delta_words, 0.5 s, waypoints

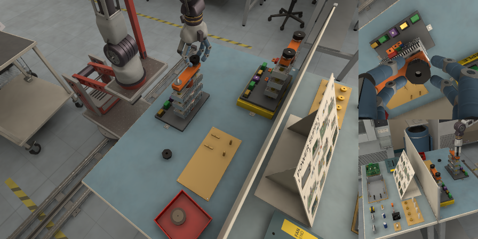R 19 506 641, 0 100 1, 89 -1 46, 40, tips 19 -28 147, 18 28 147, -18 28 147, -18 -28 147. Camera 766, -7 82 57, 100 8 0

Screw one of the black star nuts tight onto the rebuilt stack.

R right 0 ccw 70 close 8t500506500i500494500m500494500r500506500
